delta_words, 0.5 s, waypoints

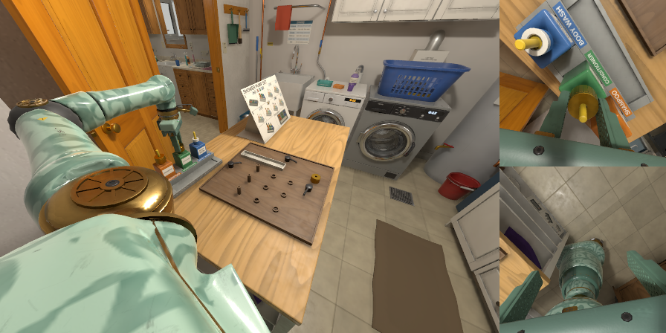R 354 228 22, 0 100 0, 57 0 -82, 110. L -285 358 570, -1 100 0, 13 0 -99, 35. Base. Head 55 39. Camera 489, 0 63 78, 100 0 0

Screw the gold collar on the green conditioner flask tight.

R right 1 down 1 tipaway 0 L right 2 down 4 tipnear 1 cw 65 close 2 B500500500
